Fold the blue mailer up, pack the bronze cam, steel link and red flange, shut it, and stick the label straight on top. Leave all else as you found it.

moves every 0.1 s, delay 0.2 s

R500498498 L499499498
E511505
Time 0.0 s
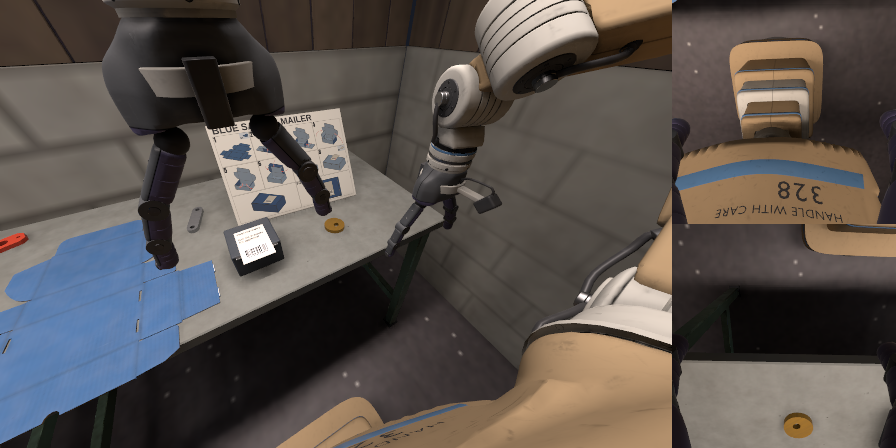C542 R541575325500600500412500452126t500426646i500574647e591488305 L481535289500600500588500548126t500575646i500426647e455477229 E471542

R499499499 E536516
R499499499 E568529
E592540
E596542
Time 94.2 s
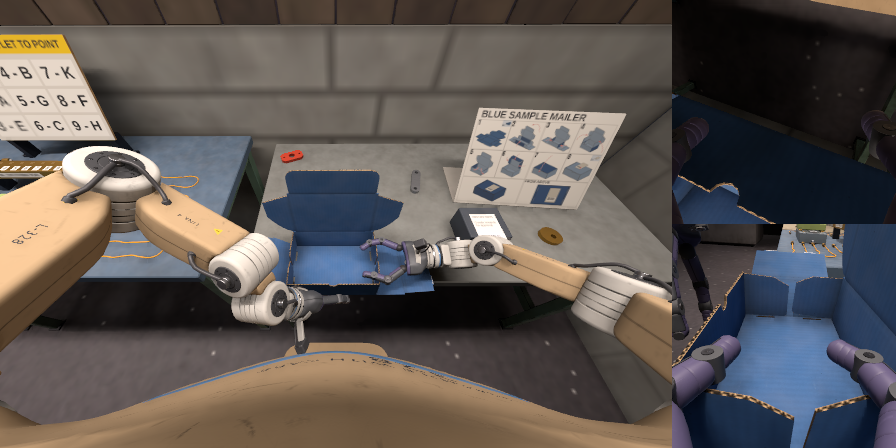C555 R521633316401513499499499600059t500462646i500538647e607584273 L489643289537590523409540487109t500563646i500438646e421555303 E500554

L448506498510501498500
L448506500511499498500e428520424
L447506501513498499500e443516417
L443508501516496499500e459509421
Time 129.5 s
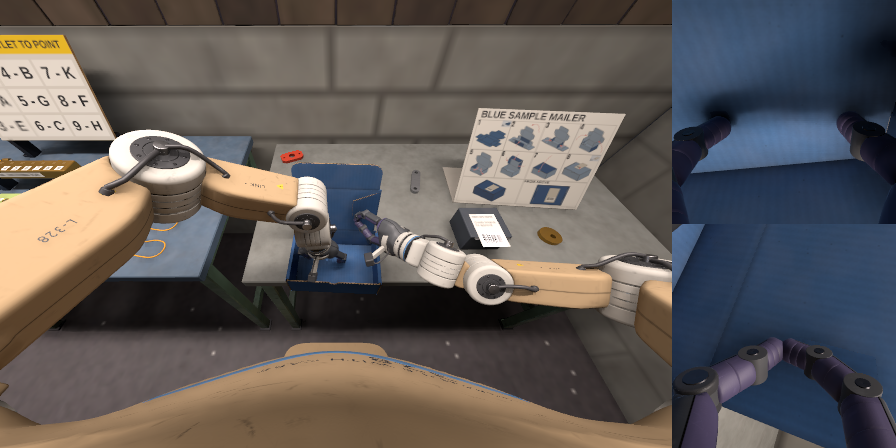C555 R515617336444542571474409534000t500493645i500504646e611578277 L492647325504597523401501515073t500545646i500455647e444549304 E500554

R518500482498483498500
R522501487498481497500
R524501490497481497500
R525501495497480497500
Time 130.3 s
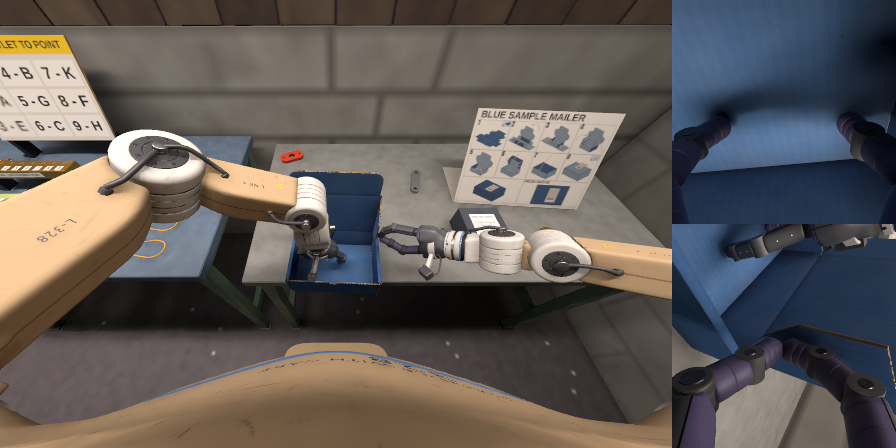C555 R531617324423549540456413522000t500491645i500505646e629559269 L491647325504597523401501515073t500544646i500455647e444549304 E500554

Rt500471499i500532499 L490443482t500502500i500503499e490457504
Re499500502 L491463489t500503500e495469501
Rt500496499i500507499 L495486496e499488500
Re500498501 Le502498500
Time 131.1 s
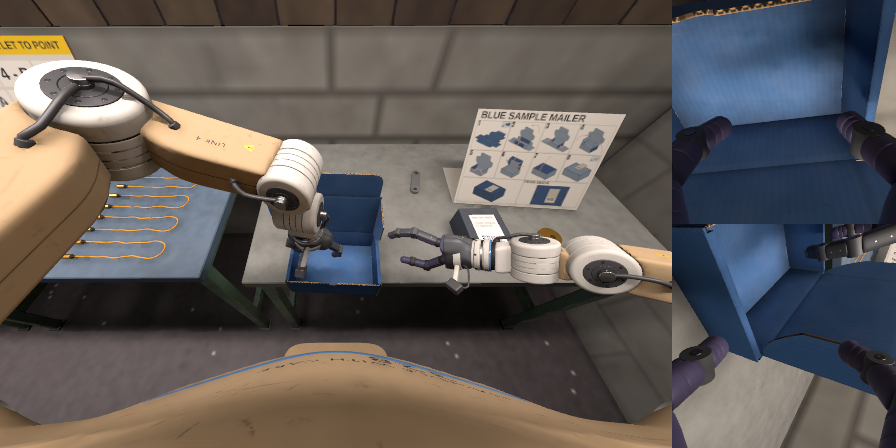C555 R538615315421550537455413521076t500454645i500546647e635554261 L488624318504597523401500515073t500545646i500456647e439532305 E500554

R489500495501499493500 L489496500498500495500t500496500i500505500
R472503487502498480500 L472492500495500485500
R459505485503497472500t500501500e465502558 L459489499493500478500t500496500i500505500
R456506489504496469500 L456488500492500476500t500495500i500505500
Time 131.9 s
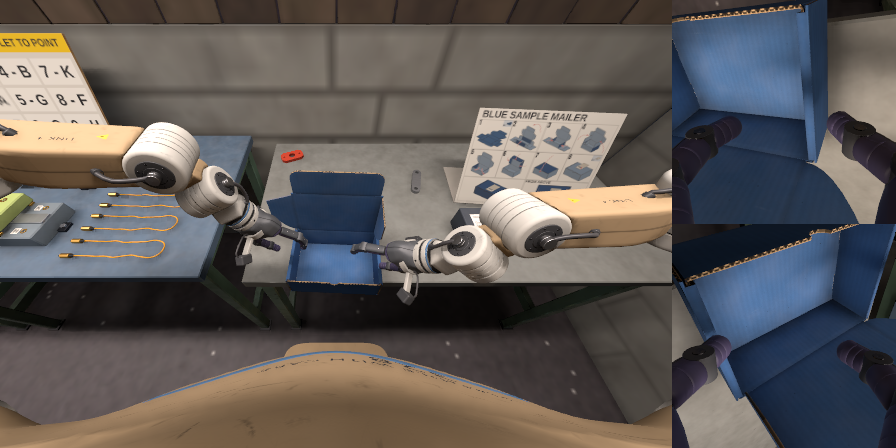C555 R519619310452580536417445512073t500455646i500545647e612551291 L470618319541591510409539512057t500537646i500463647e396535297 E500554

R479518519504498471500e402475508 L470494517494500479500t500495500i500505500
R485524524504498470500e411484495 L471495521493501479500t500494500i500506500
R489529529504499475500e429503487 L473496522494501480500t500494500i500506500
R493532531502500487500e462517489 L479496520495500484500t500494500i500506500
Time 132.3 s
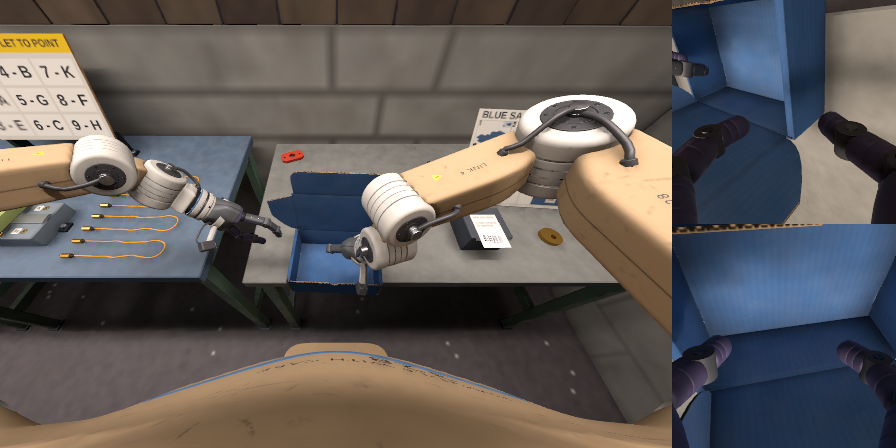C555 R509627319487590541402483505073t500455646i500545647e567540306 L457616325566575502425566508046t500531646i500469647e379540284 E500554

R498533528e490526494 L488497517497500489500t500494500i500506500
R502532524e502531496 L495498516498500493500t500494500i500506500
R502529517e502530495 L499499517498500496500t500494500i500506500
R501525508e500525494 L501500522t500494500i500506500
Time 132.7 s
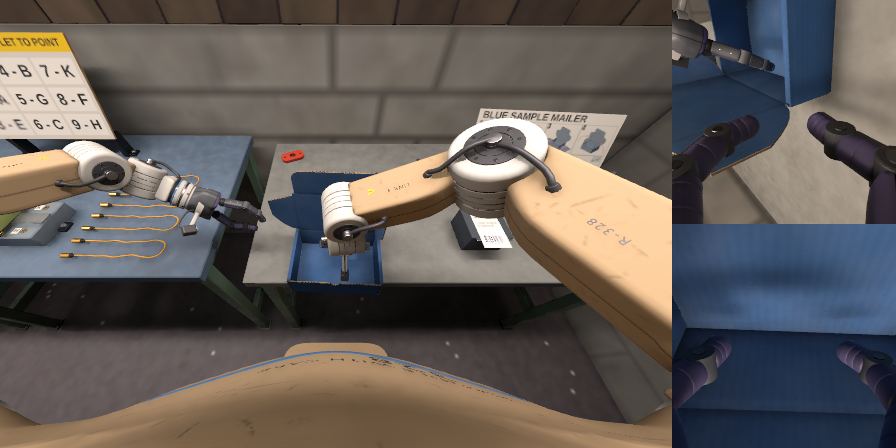C555 R506641332502590543400500505073t500455646i500545647e549545302 L449614334581559497441581503031t500523646i500476647e379544283 E500554

R501518502e500519495 L503500522t500494500i500506500
R503513499 L505500515t500494500i500506500
L506501510t500494500i500506500
R504513499499499500500 L506501507t500494500i500506500
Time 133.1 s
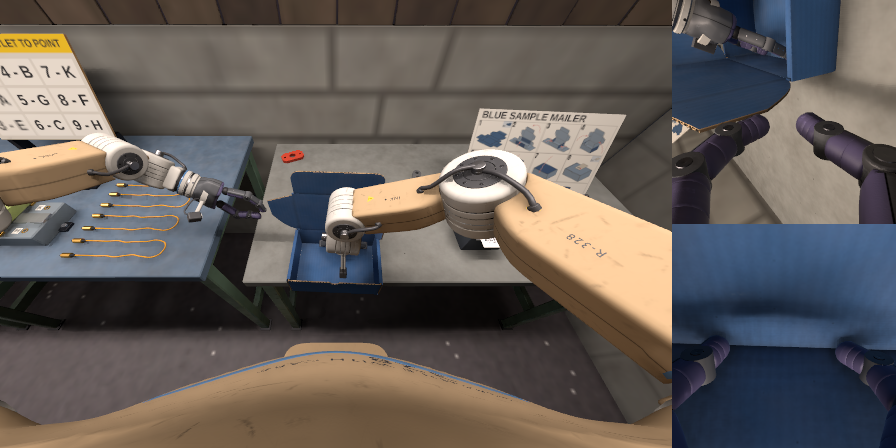C555 R506648336502589545400500505073t500454646i500544646e549554301 L449614343582557496443582503016t500516646i500483647e387546291 E500554

L508500505t500494500i500506500
Rt500502501 L511500503t500494500i500506500
Ri500501502 L515501501i500506500
L520502499t500496498i500506497
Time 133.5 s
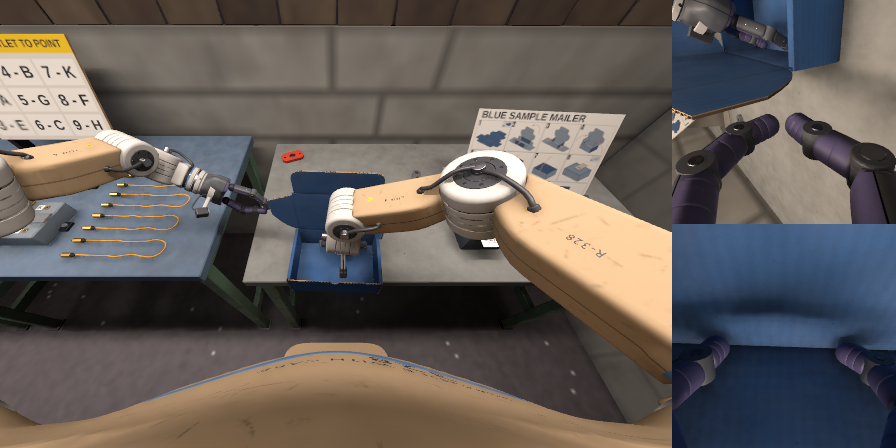C555 R506648337502589545400500504073t500454645i500544645e549554301 L452615346582557496443582502002t500508646i500490647e392547294 E500554

L519503490500497499500t500486493i500520490
Rt500502501i500502503 L511502476500491498500t500490495i500515493
L505500467501487497500t500496499i500506498
L506500466501485496500t500487494i500520490
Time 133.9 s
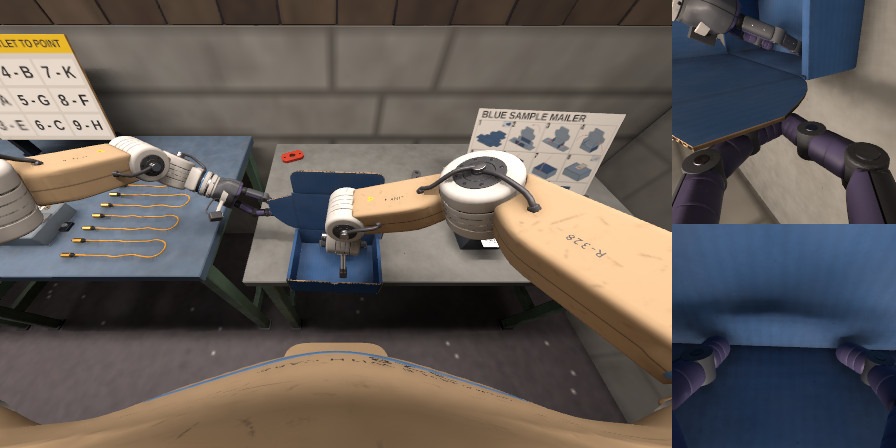C555 R505648336502589545400500504073t500455645i500544645e549554301 L459617344583556499444583500000t500505646i500493646e392549294 E500554

R504513499t500503502i500502503 L512500469501484496500t500476485i500534477
L519500474501483496500t500470479i500542467
L524499479501482495500
Rt500504501i500503502 L527499485501481495500i500541468e496514486
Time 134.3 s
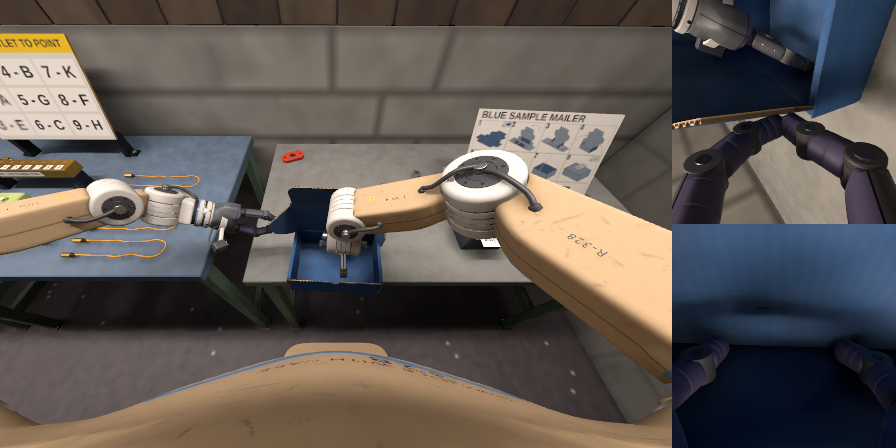C555 R506647337501589545400500504073t500454646i500543646e550554301 L463617332583553519448585489000t500504646i500494646e376555278 E500554

L528498491501480496500
Ri500503502 L530497497502480496500
Rt500504500 L530498504502479496500
Ri500504502 L530498511502478496500
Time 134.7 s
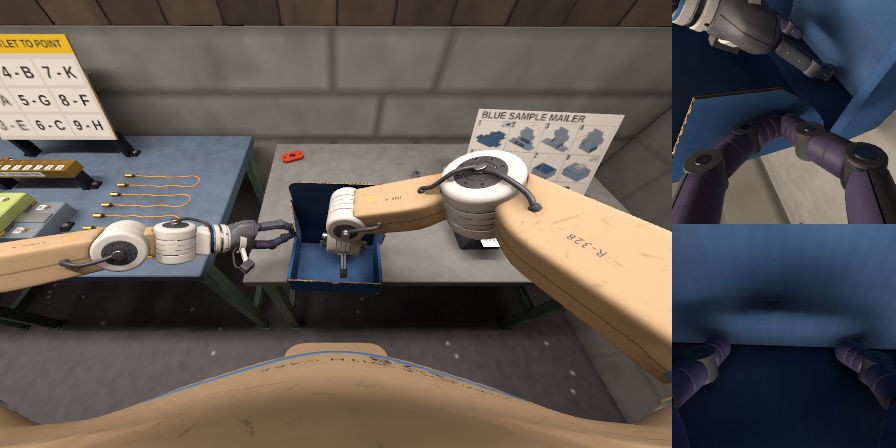C555 R506647337502589545400500504072t500455647i500544647e549554302 L473617327577548543458588477000t500504645i500494646e374561272 E500554

L527498517502481497500t500476484i500535475
L520499523502487498500t500482489i500528483
L514500521501492499500t500489493i500519489
Rt500503500 L507499511t500495496i500509495
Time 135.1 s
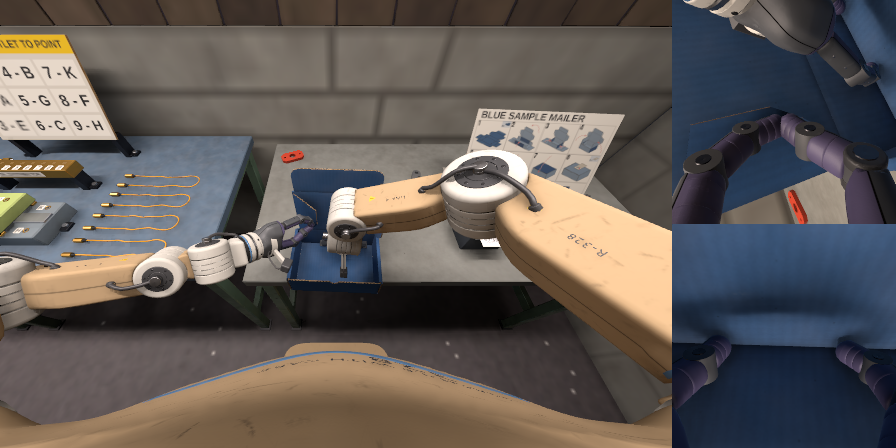C555 R506647337501589545400499504072t500455646i500544647e549554302 L484616333564543564470590470000t500504645i500494646e383574274 E500554

L500499498500500500500t500500499i500501499
L491499485500504501500
Ri500504501 L485500478500509502500t500499499
L481500481499514502500i500502499
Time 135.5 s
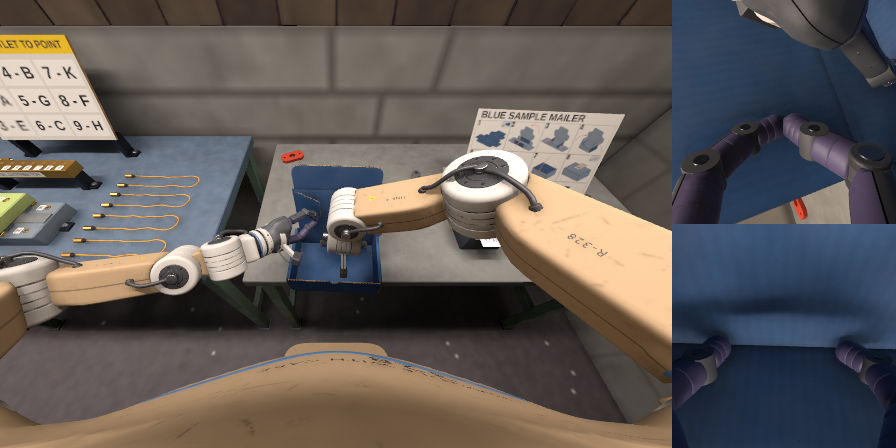C555 R505648337501589545400499504072t500455646i500544647e549554302 L485616336562542566472591469000t500507645i500493646e388577276 E500554

L479501487498517502500
R503513499 L477501491498519503500e479469497
R502510498 L476501495498520503500
R500502495500500499500e499506498 L475501500497520503500
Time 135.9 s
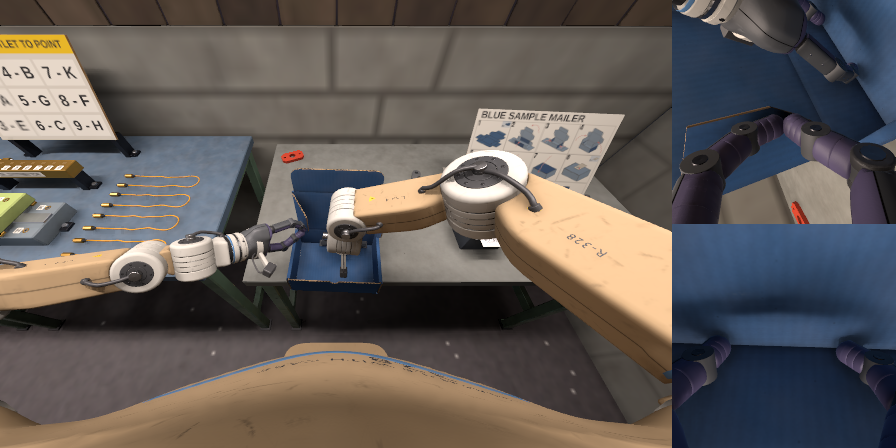C555 R506648337501589545400499504073t500455646i500544646e549554302 L477617328573545552463589475000t500507645i500493646e378569271 E500554

R498498494501500499500 L473496498498516503500t500500499i500500499
R498497494t500501500 L469485489499509502500t500512501i500488501
R498496496t500498500 L465478480t500526502i500475502
R497496498501501500500t500497500i500499499 L465476477t500528501i500472501
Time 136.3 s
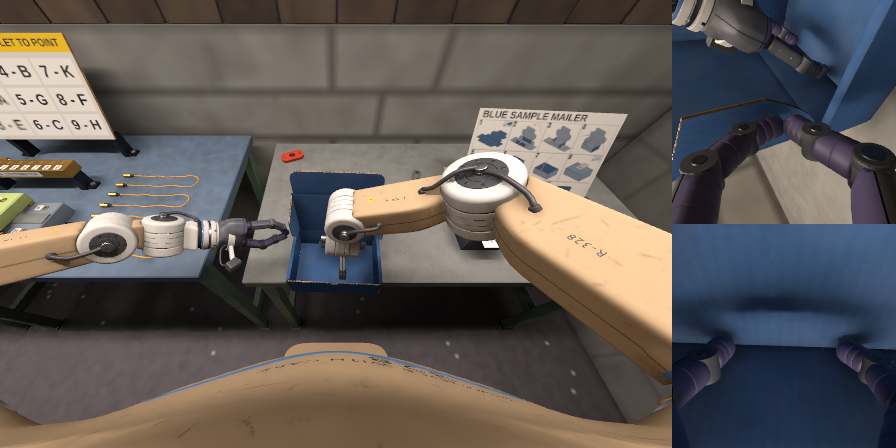C555 R505647335501589546400500504071t500458646i500546648e549555300 L466616325581549532454587483000t500508645i500493646e372558269 E500554

R497497501i500497499 L473480482t500518500
R498499503 L487490492t500507499i500491499
R500499506 L498497498
R501499510
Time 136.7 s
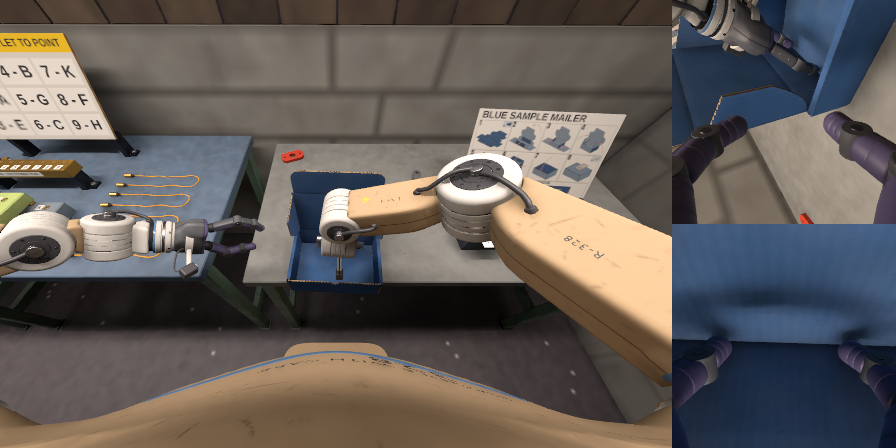C555 R503646335502588547400500505073t500455646i500545647e548555300 L453608318581549531454587483055t500536646i500465647e364549257 E500554

R501498516 Lt500499500
R501498523501499500500 Li500501500
R502499522
R502499511 Lt500499500
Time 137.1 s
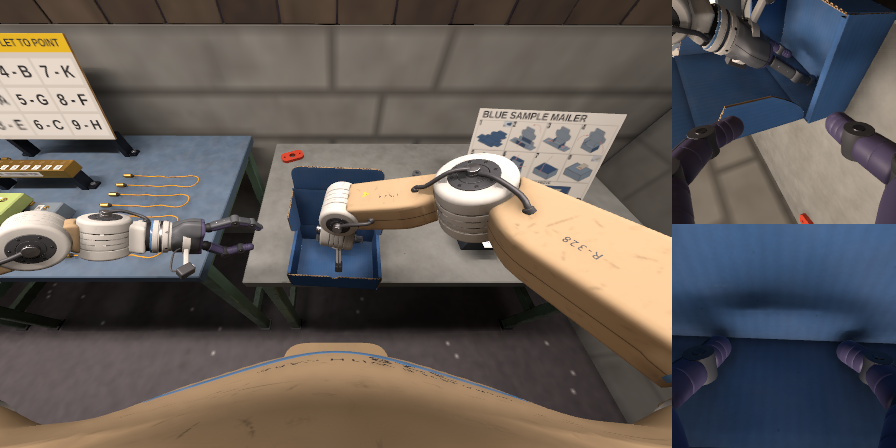C555 R503646341502589546400500505073t500455646i500545647e547555299 L453607318581549530454587483056t500536646i500464647e363548256 E500554

Li500501500
hold
hold
hold
hold
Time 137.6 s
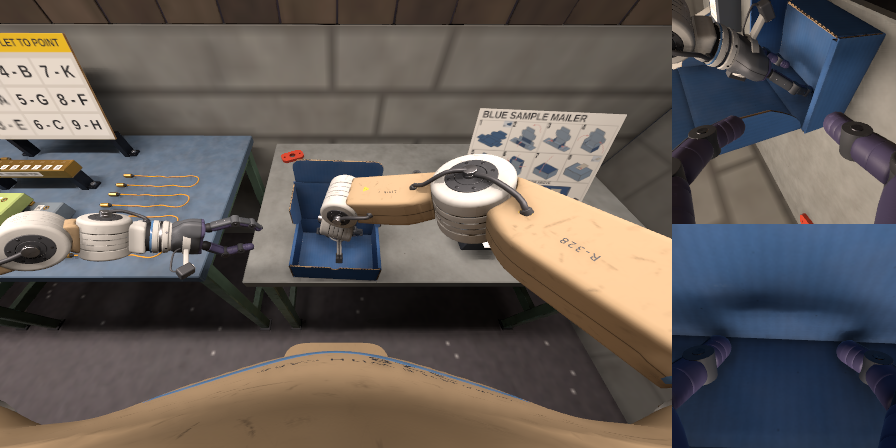C555 R503646346502588547400500504073t500455646i500545647e546555299 L453608318582549530454587483054t500535646i500465647e363548256 E500554

R503499498 L502499499
hold
L502499499
hold
hold
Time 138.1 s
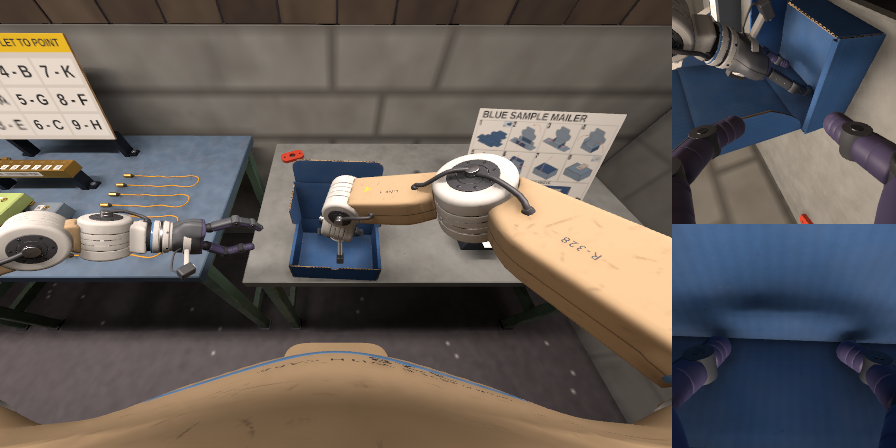C555 R504646346502588547400500504073t500455646i500545647e547555299 L453608318582549530454587483054t500535646i500465647e363548256 E500554

R500489484
R500477470
R500462464e503479506
R499454463e497469505
R499458461e489465501
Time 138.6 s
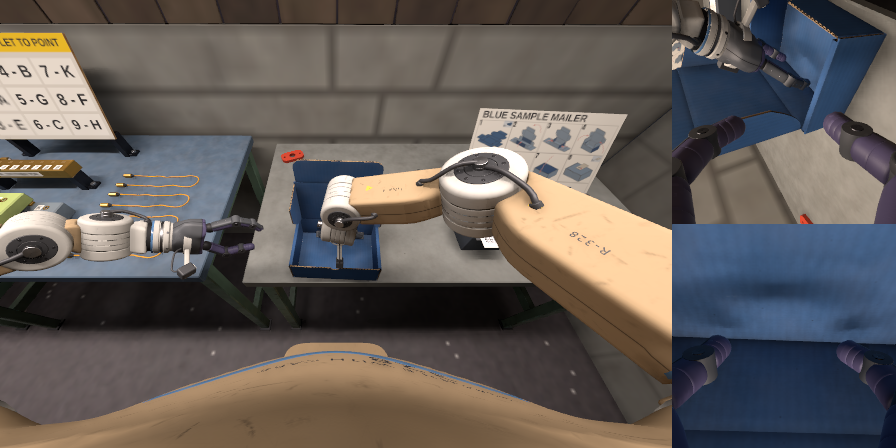C555 R503641339501588547400500504073t500455646i500545647e549552300 L453608318582549530454587483054t500535646i500465647e363548256 E500554

R500469461t500505500i500495500e483464497
R501478470499501499500e484471495
R501481479t500505500i500495500e490482497
R501477488t500505500i500495500e496484498 Le500500501
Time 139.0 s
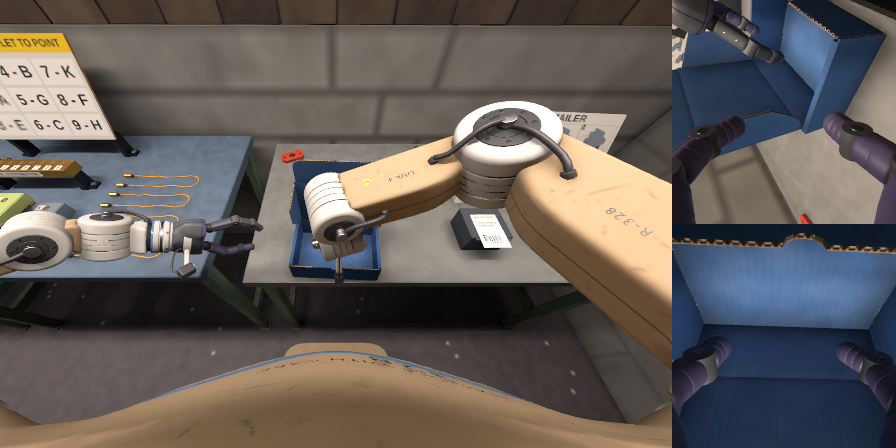C555 R503625324501588548400499503071t500456646i500544647e546538302 L453608318582549530454587483054t500535646i500465647e363548256 E500554

R501468493499501500500i500495499e500473498
R501452497t500514497i500480496e502457495
R501439498500501500500t500505499i500493499e504442489
R501435498t500497500i500503501e505440483
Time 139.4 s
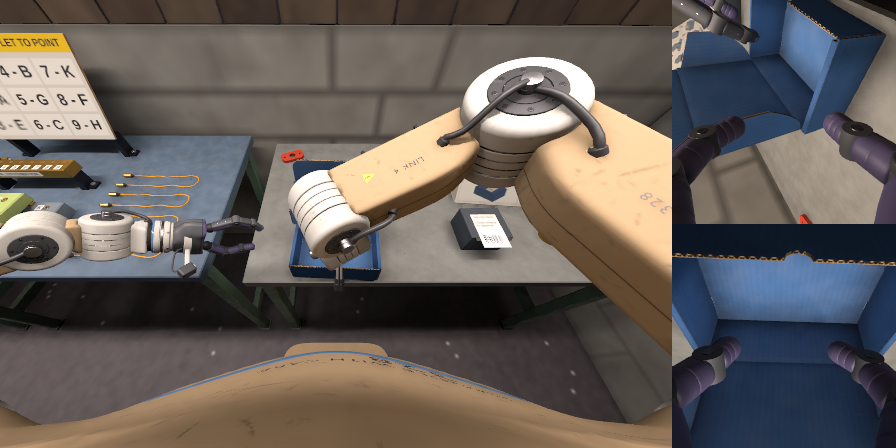C555 R503615318501588547400499504058t500463646i500537647e544528301 L453608318582549530454587483054t500535646i500465647e363548257 E500554

R501437498500499499500e508448482
R501461498
R501485499
hold
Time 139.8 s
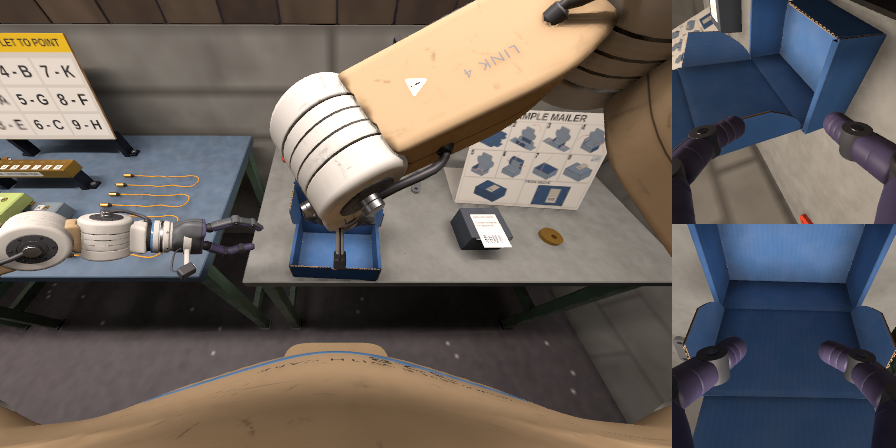C555 R503589318501588547400499504052t500465646i500533646e547504295 L453608318582549530454587483054t500535646i500465647e363548257 E500554

hold
B500500501
B500499507
B500496518
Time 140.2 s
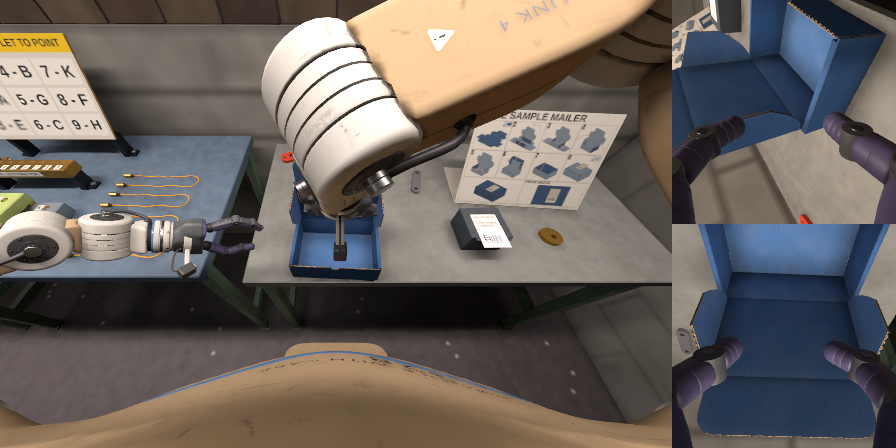C555 R503585318502588547400500504056t500463646i500535647e548502294 L453608318582549530454587483054t500535646i500465647e363548257 E500554

B499493531
B499490544
B499487555
B498485563
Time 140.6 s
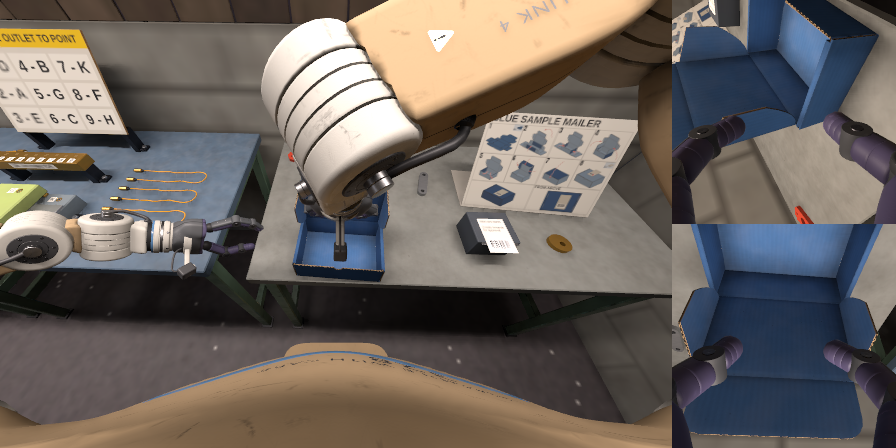C555 R503585318502588547400500504056t500463646i500535647e548502293 L453608318582549530454587483054t500535646i500465647e364548256 E500554

B498484570
B499483574
B499482577
B498483575
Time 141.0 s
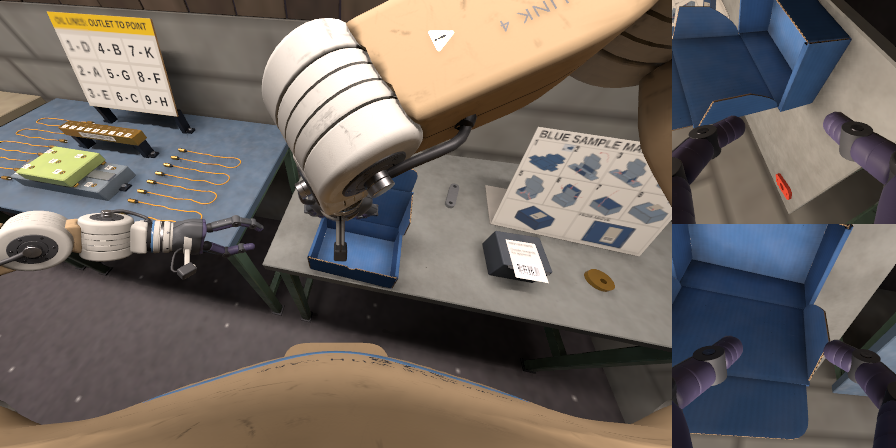C555 R503585318502588547400500504056t500463646i500535647e548502294 L453608318582549530454587483054t500535646i500465647e363548257 E500554

B498484572
B499485565
B499486558
B499489547
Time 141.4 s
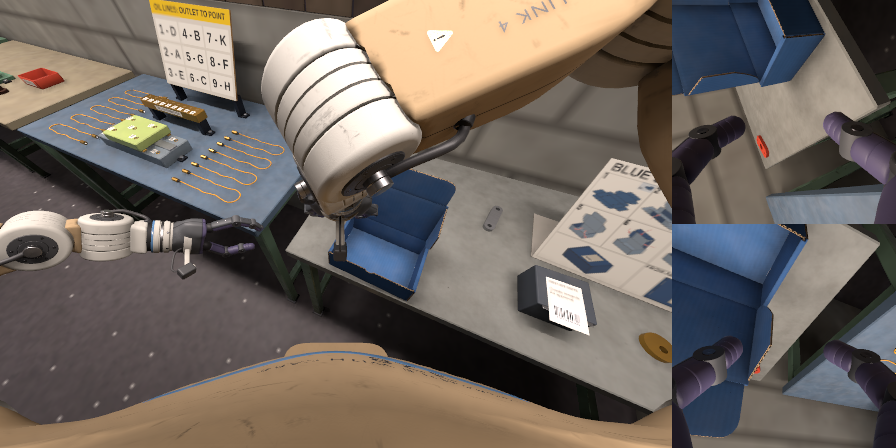C555 R503585318502588547400500504056t500463646i500535647e548502294 L453608318582549530454587483054t500535646i500465647e363548257 E500554

B499492535
B499495522
B499498509
hold
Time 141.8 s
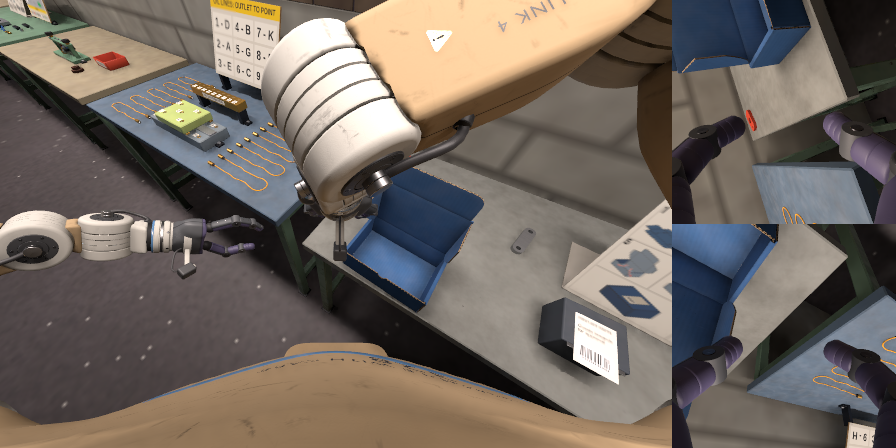C555 R502585318502588547400500504056t500463646i500535647e547502294 L453608318582549530454587483054t500535646i500465647e363548257 E500554

hold
hold
R526488503498492496500e525479496 B500500500
R550476506496483492500e550458487
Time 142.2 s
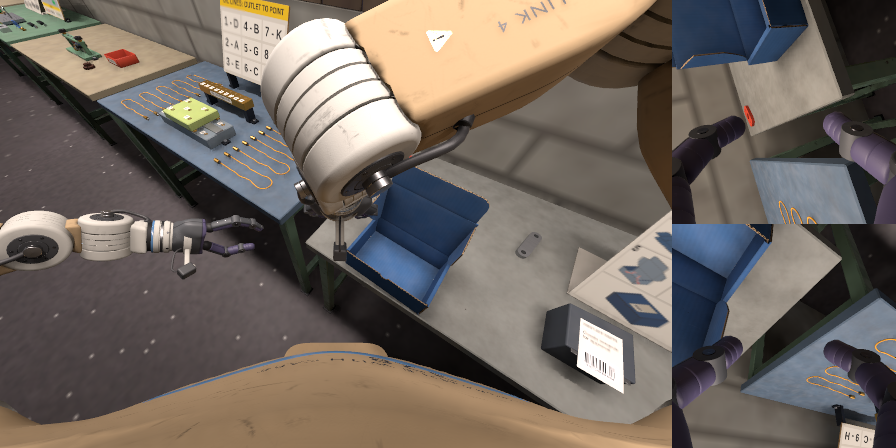C555 R503585318502588547400500504056t500463646i500535647e548502294 L453608318582549530454587483054t500535646i500465647e363548257 E500554

R561472506495479491500e563459483
R561472506495480491500e564475485
R560472507495480490500e564486486
R559472508495480490500e560492483
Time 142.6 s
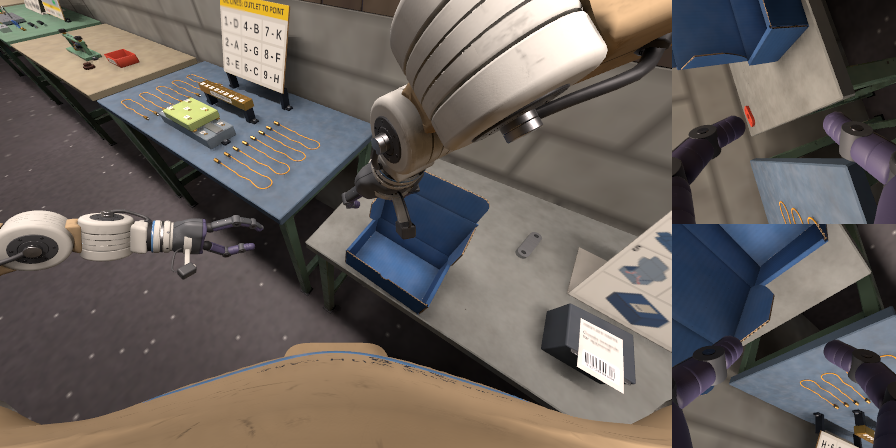C555 R522576321501590543403510480056t500463646i500536647e565489289 L453608318582549530454587483054t500535646i500465647e363548257 E500554

R560472508495479490500e557495478
R559473507495480490500e548498476
R560472507495480490500e539494471
R558474506495480490500e528493471
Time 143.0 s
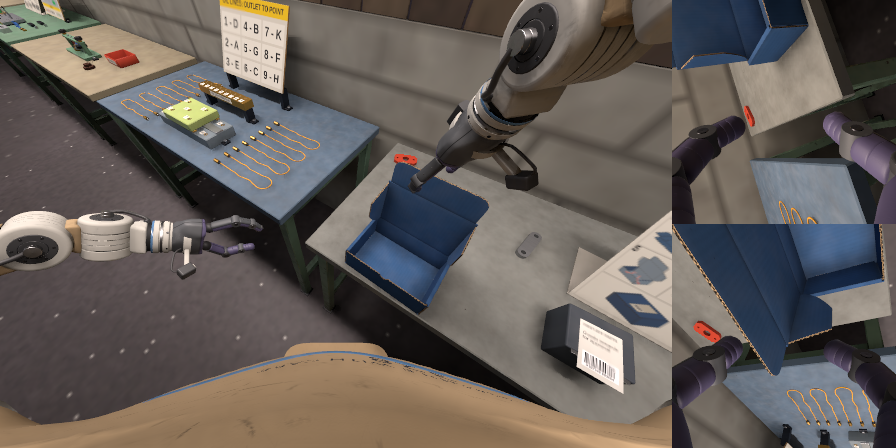C555 R547565324501593537415520451056t500463646i500536647e592484281 L453608318582549530454587483054t500535646i500465647e363548257 E500554

R554477506496481491500e521497477
R548482506496483492500
R535491504498488493500
R524501502499492494500
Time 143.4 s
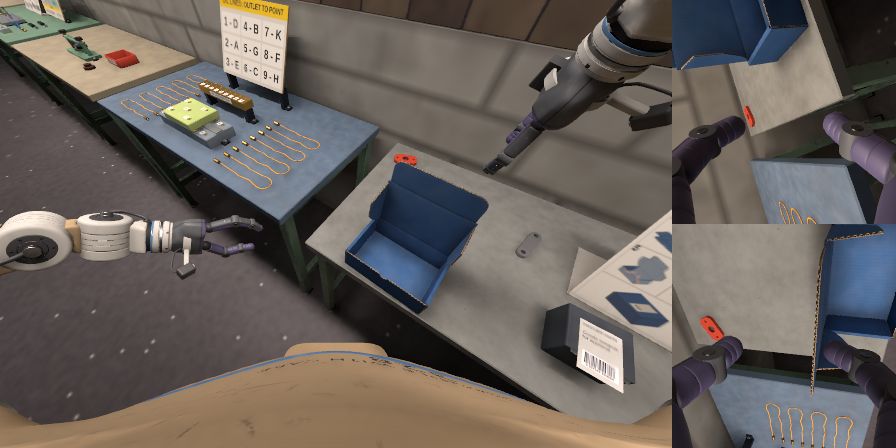C555 R571555327503595531437526427056t500463646i500536647e607483269 L452608318582549530454587483054t500535646i500465647e363548257 E500554

R524514503498490494500
R529525504497487493500
R537536504497484492500
R542542504496482491500
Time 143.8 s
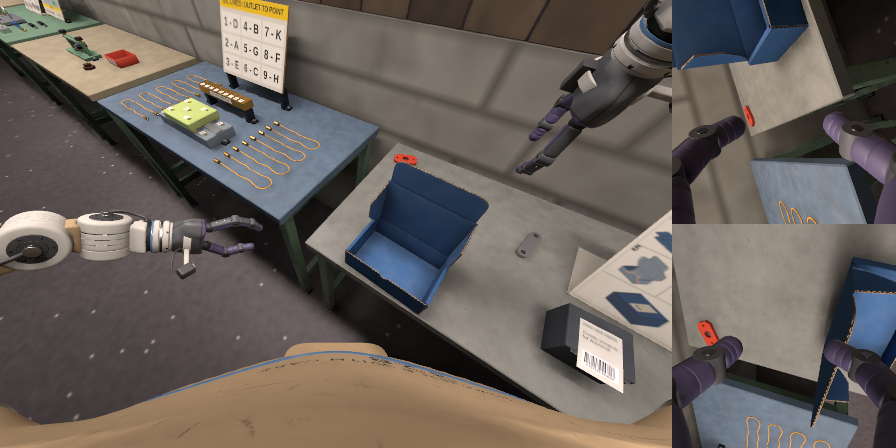C555 R583558329506596528452528417056t500463646i500536647e612485267 L452608318582549530454587483054t500535646i500465647e363548257 E500554

R544546505496480491500
R543545505496480491500e519531509
R543545505497480490500e519535508
R544546505497480490500e517537507
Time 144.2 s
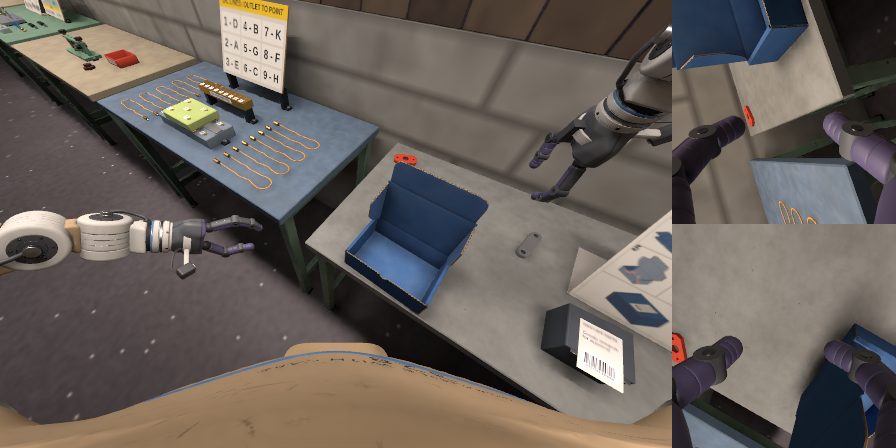C555 R601577332511596524481526405056t500463646i500536647e619495270 L452608318581550530453587483054t500535646i500465647e363548257 E500554

R542545505497480490500e515539506
R542545505497480490500e514542505
R543545504496480490500e511540504
R543545505497480490500e508538503
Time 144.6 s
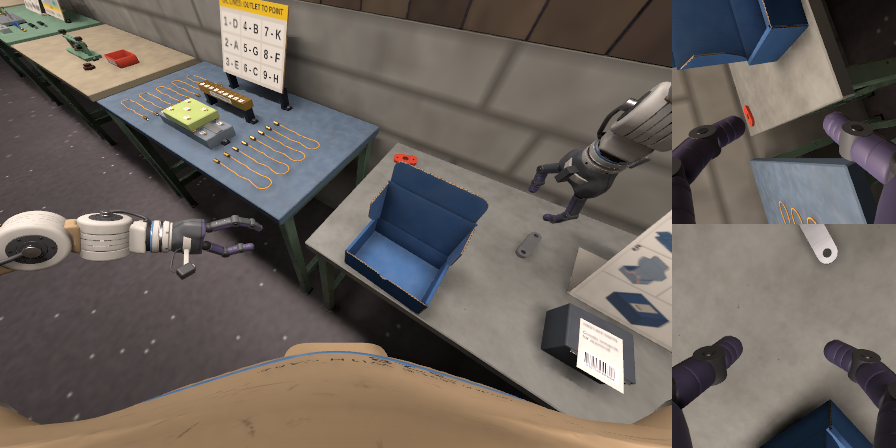C555 R619598334517596522514520403056t500463646i500536647e627511273 L452608318581550530453587483054t500535646i500465647e363548256 E500554

R544546505497480490500e506538502
R543546505497480491500e503533502
R543546505497480491500e499529505 Le501501502
R540542505498481491500e496529507
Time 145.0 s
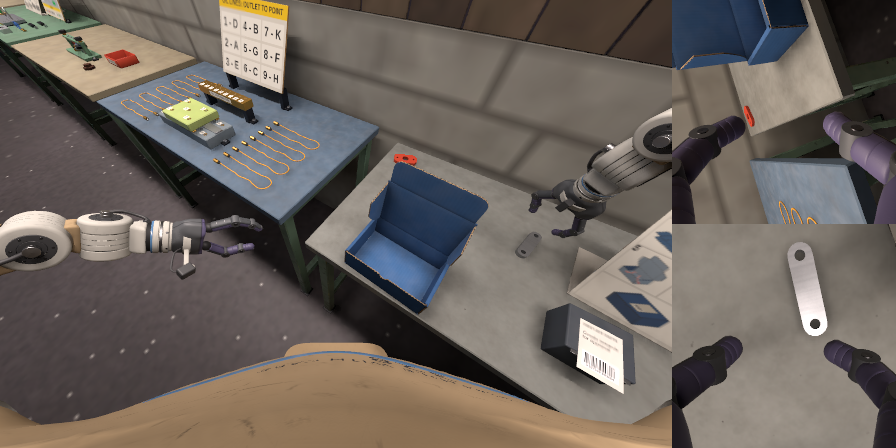C555 R638618337524595521544509411056t500463646i500536647e631527274 L452608318581550530453587483054t500535646i500465647e362548256 E500554

R525525503499487493500e497519503
R508507501e499509501
Re499502502
hold
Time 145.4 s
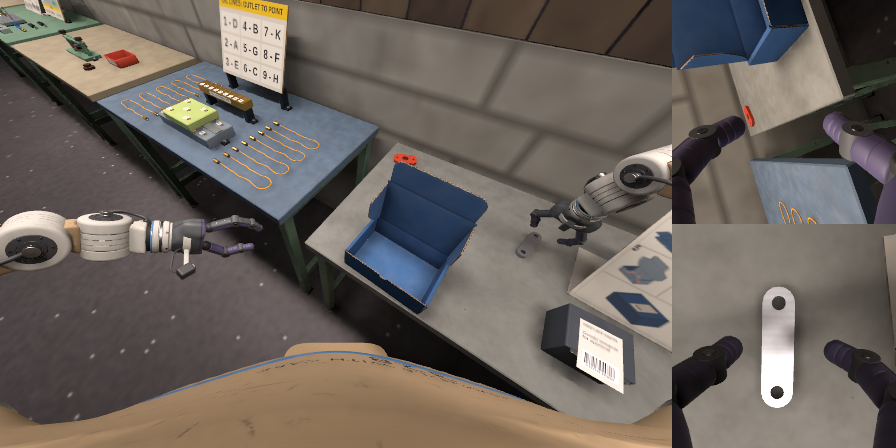C555 R652633338529593523564499423056t500463646i500536647e630538275 L452608318581550530453587483054t500535646i500465647e362548256 E500554

hold
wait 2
R499498499
R498498500
hold
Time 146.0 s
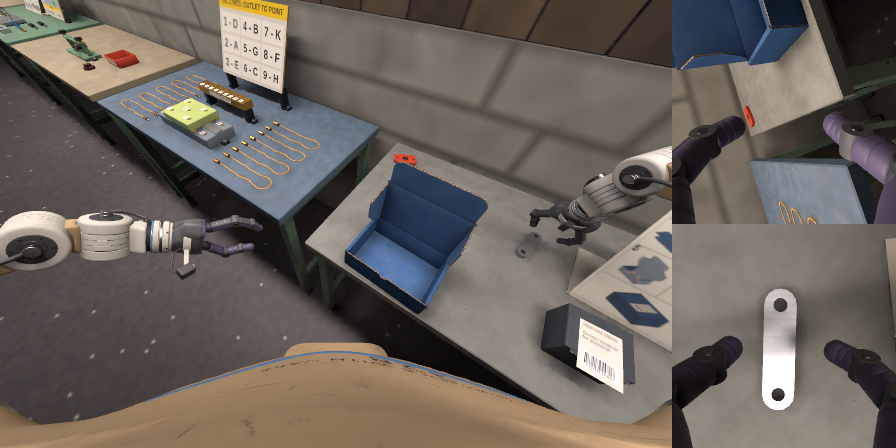C555 R652633339529593524564500423056t500463646i500536647e630538275 L452608318581550530453587483054t500535646i500465647e362548256 E500554

hold
hold
R497517497
R494534496500499500500
R495536496
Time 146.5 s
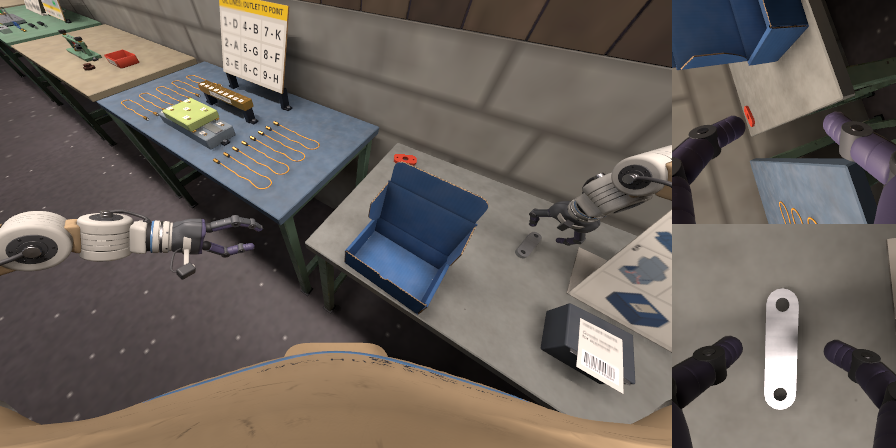C555 R652633339529593524564500423056t500463646i500536647e630538276 L452608318581550530453587483054t500535646i500465647e362548256 E500554

R498528498
R499515498
hold
R499500498
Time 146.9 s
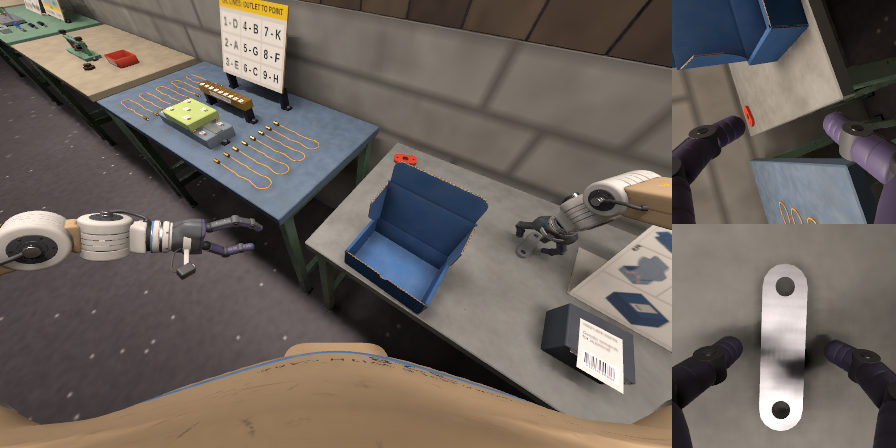C555 R650647338529593524564500423056t500463646i500536647e627547279 L452608318581550530453587483054t500535646i500465647e362548256 E500554

hold
Rt500505500i500495500
hold
hold
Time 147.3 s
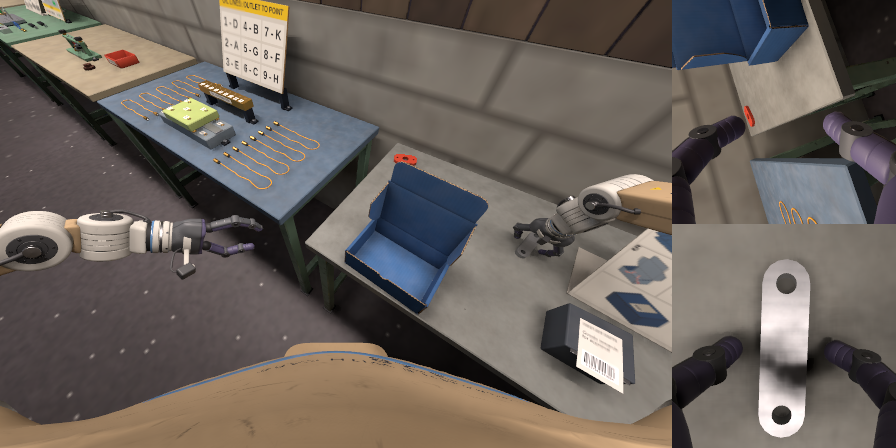C555 R650648338529593524564499423056t500463646i500536646e627547279 L452608318581550530454587483054t500535646i500465647e363548257 E500554

Rt500504500i500495500
Rt500504500
Rt500504500i500495500
R500500499t500504500i500501500
Rt500504500i500501500
Rt500504500
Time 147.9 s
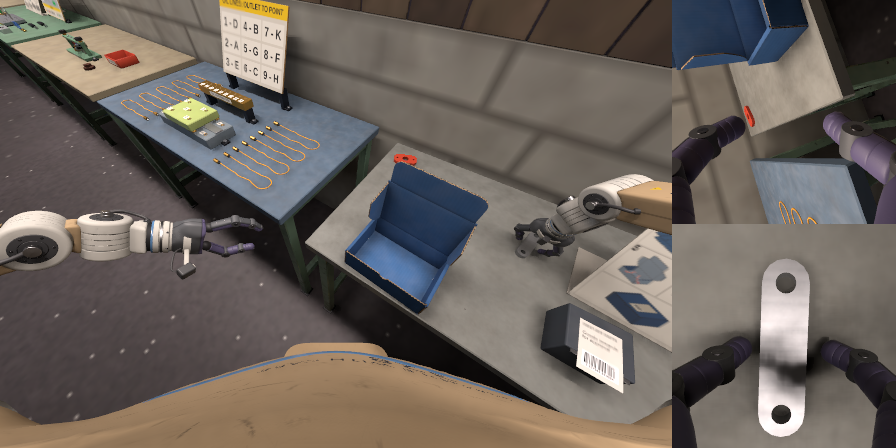C555 R650648338529593524564500423046t500471646i500533646e627547279 L452608318581550530454587483054t500535646i500465647e363548257 E500554

Rt500504500
Rt500504500
Rt500505500
Rt500501500i500499500
Rt500512496i500480496
Rt500523490i500463487
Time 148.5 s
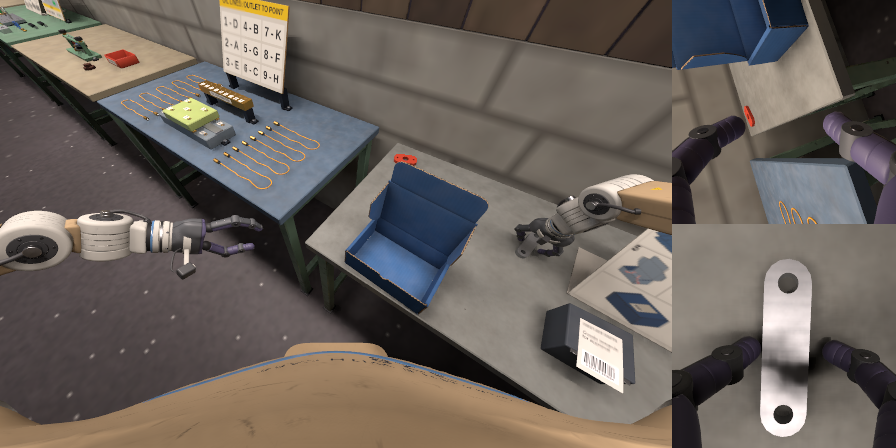C555 R650648338529593524564500423042t500476646i500535646e627547279 L452608318581549530454587483054t500535646i500465647e363548257 E500554

Rt500530485i500456479
Rt500526487i500463482
Rt500526488i500464483
R500496498t500520492i500472489
R500483499t500514495i500480494
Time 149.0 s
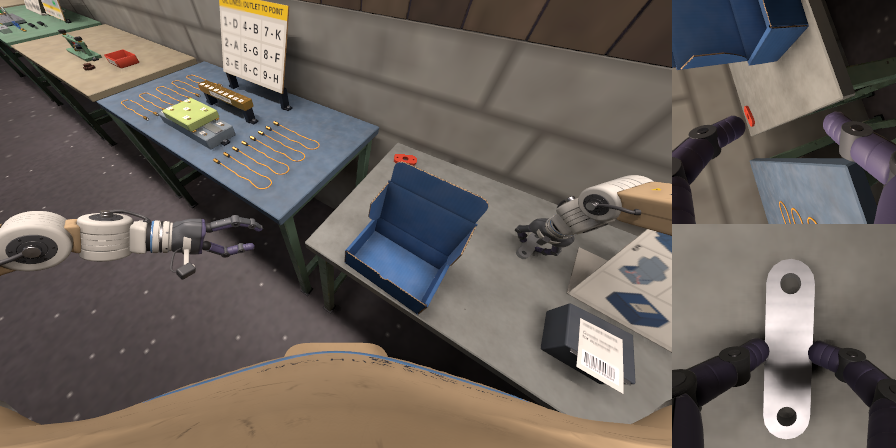C555 R650648338529593524564500423025t500482644i500524644e627547279 L452608318581550530453587483054t500535646i500465647e362548256 E500554

R500468500t500513496i500480494
R498466498t500516494i500475491
R496471497t500520491i500471488
R494478495500501500500t500523489i500467485
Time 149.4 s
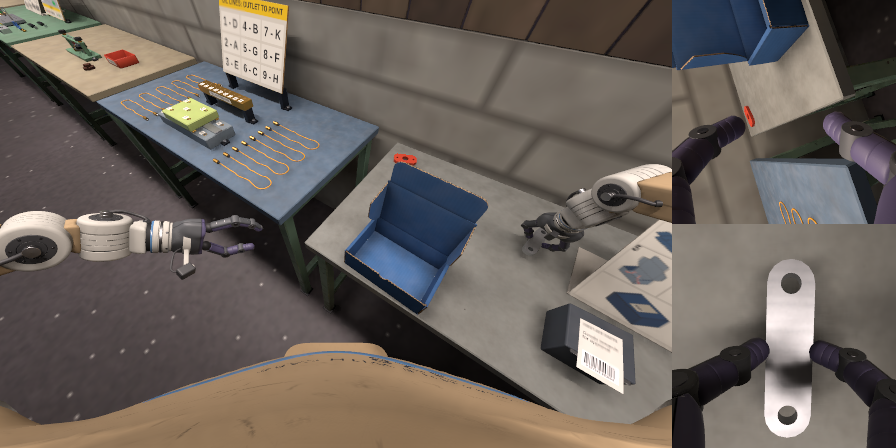C555 R650640338529593524564500423026t500482645i500525645e628543277 L452608318581550530453587483054t500535646i500465647e362548256 E500554

R489485493500503500500t500526487i500463482
R481490487500505500500t500528485i500460479
R473492482500507500500
R465492475499509500500
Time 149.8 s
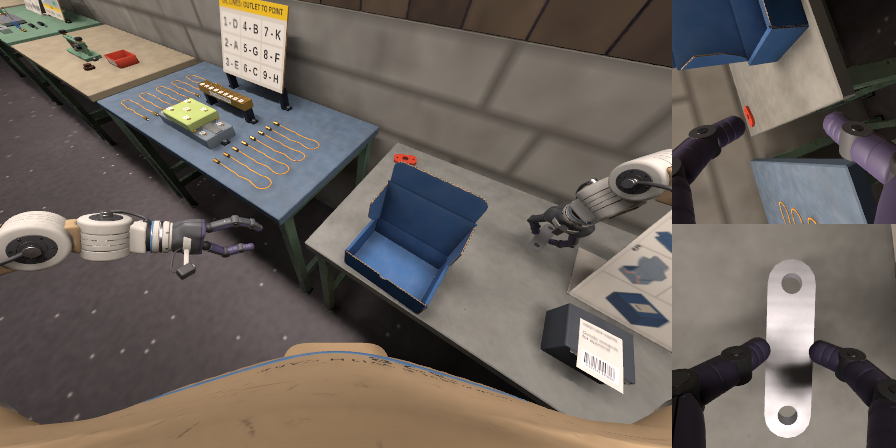C555 R646633335529593524562500422025t500483645i500525645e631538273 L452608318581550530453587483054t500535646i500465647e362548256 E500554

R456492470499511500500
R453491468499512500500
R453491468499512501500e490495516
R453492468499512501500e482488525
